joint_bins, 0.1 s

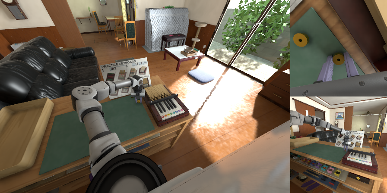R joints -22 94 110 85 83 70 -37, 783 -181 25, 0 -1 -100, -40 -92 0, 26. Torso joints 628. Base. Camera 245 -29 660, 65 -25 -72, -37 -93 0

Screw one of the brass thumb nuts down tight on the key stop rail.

127 131 126 130 126 130 126 0 128 128 128 128
